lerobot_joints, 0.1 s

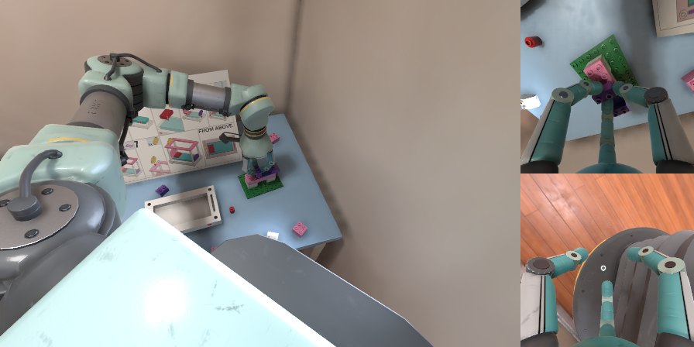R joints -9 14 -50 29 -142 49 94, -93 -237 426, -54 12 -84, 23 97 -1, 60, tips 0 -38 147, 33 19 147, -33 19 147. L joints 73 54 -96 101 -128 85 80, 460 309 857, -1 -2 -100, 57 82 -2, 16, tips 0 17 146, 14 -8 146, -14 -8 146. Torso joints 434. Base. Head 34 54. Camera 84 42 1460, 49 33 -81, 56 -83 0
{"right_j1.pos": -8.9, "right_j2.pos": 14.2, "right_j3.pos": -49.8, "right_j4.pos": 29.5, "right_j5.pos": -141.8, "right_j6.pos": 49.1, "right_j7.pos": 94.0, "right_grip.pos": 42, "right_thumb_x.pos": 0.0, "right_thumb_y.pos": -37.6, "right_thumb_z.pos": 146.8, "right_index_x.pos": 33.0, "right_index_y.pos": 19.0, "right_index_z.pos": 146.8, "right_middle_x.pos": -33.0, "right_middle_y.pos": 19.0, "right_middle_z.pos": 146.8, "left_j1.pos": 73.0, "left_j2.pos": 54.1, "left_j3.pos": -96.4, "left_j4.pos": 101.0, "left_j5.pos": -127.6, "left_j6.pos": 84.9, "left_j7.pos": 79.9, "left_grip.pos": 11, "left_thumb_x.pos": 0.0, "left_thumb_y.pos": 16.9, "left_thumb_z.pos": 145.8, "left_index_x.pos": 13.9, "left_index_y.pos": -7.6, "left_index_z.pos": 146.2, "left_middle_x.pos": -13.5, "left_middle_y.pos": -7.6, "left_middle_z.pos": 146.5, "t1.pos": 434.1, "forward.pos": 0.0, "left.pos": 0.0, "turn_left.pos": 0.0, "pan.pos": 34.0, "tilt.pos": 53.8}

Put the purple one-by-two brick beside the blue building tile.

{"right_j1.pos": -8.9, "right_j2.pos": 14.2, "right_j3.pos": -49.8, "right_j4.pos": 29.5, "right_j5.pos": -141.8, "right_j6.pos": 49.0, "right_j7.pos": 94.0, "right_grip.pos": 42, "right_thumb_x.pos": 0.0, "right_thumb_y.pos": -38.1, "right_thumb_z.pos": 146.7, "right_index_x.pos": 33.1, "right_index_y.pos": 18.6, "right_index_z.pos": 146.9, "right_middle_x.pos": -33.1, "right_middle_y.pos": 18.6, "right_middle_z.pos": 146.9, "left_j1.pos": 72.0, "left_j2.pos": 54.0, "left_j3.pos": -96.1, "left_j4.pos": 100.7, "left_j5.pos": -128.0, "left_j6.pos": 83.6, "left_j7.pos": 80.5, "left_grip.pos": 1, "left_thumb_x.pos": 0.0, "left_thumb_y.pos": 12.6, "left_thumb_z.pos": 144.1, "left_index_x.pos": 6.2, "left_index_y.pos": -4.1, "left_index_z.pos": 142.7, "left_middle_x.pos": -6.4, "left_middle_y.pos": -3.8, "left_middle_z.pos": 142.8, "t1.pos": 434.1, "forward.pos": -0.1, "left.pos": 0.0, "turn_left.pos": 0.0, "pan.pos": 34.0, "tilt.pos": 53.8}
